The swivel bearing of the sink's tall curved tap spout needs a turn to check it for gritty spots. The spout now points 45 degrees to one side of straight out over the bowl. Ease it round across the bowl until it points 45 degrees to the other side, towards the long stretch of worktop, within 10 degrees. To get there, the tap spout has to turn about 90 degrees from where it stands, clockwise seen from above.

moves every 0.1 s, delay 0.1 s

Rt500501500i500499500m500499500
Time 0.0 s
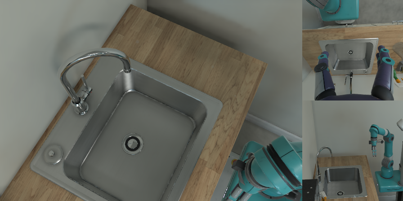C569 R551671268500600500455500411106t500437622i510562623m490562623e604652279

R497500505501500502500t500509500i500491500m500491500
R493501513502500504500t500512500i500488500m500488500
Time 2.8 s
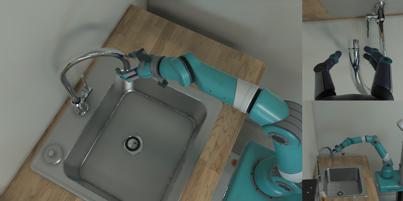C569 R480697355428559537453500411049t500467622i510531623m490531623e577661299

hold
Rt500501500i500499500m500499500
Rt500509500i500491500m500491500
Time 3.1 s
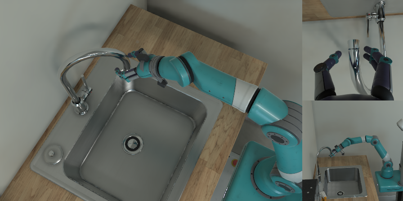C569 R480697355428559537454500411049t500467622i510531623m490531623e577661299

Rt500512500i500488500m500488500
Rt500512500i500488500m500488500
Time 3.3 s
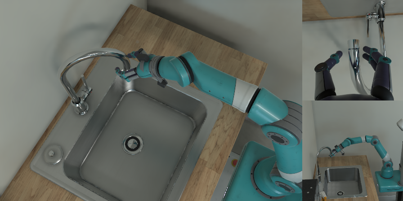C569 R480697355428559537454500411041t500472622i510527623m490527623e577661299

Rt500512500i500488500m500488500
Rt500503499i500498499m500498499
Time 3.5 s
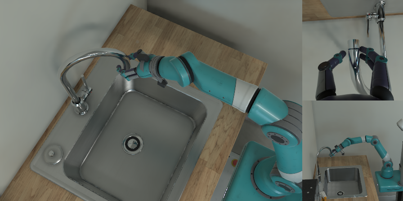C569 R480697355428559537454500411023t500481622i510519623m490518623e577661299

Rt500505498i500496499m500497499
Rt500507497i500494498m500496498
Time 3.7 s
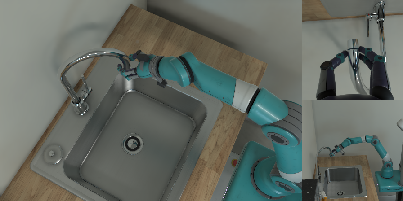C569 R480696355428559537454500411021t500483622i510519623m490517623e577661299

Rt500508497i500492498m500494498
Rt500508497i500491497m500493498
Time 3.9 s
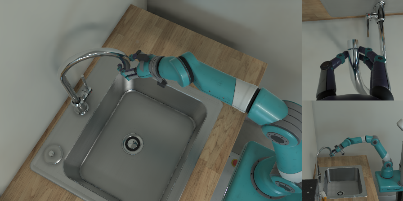C569 R480697355428559537454500411015t500487620i510518623m490514621e576661299

R501500500t500507498i500490497
R501500497
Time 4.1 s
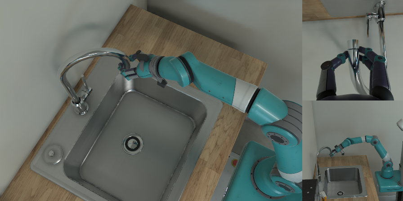C569 R480697355428559537454500411013t500487620i510518623m490511621e576661299

R502500494i500489497m500497500
R502500489t500507498
